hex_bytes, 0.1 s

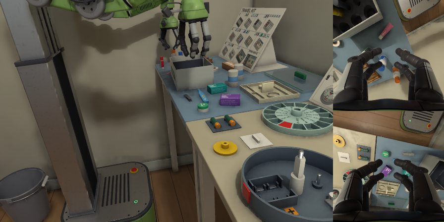R 71 150 750, 0 100 1, -37 0 93, 24, tips 18 -20 147, 18 20 147, -18 20 147, -18 -19 146. L 2 219 1297, 0 100 0, -93 0 37, 29, tips 19 23 147, 18 -23 147, -18 -22 147, -18 22 146. Base. Camera 1147, -4 41 91, 99 11 0

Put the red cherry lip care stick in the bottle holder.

800800800800800800CE080080080080080080080080080080080080079E8C2807804801962C43800800800800800800800800800800800800800800800
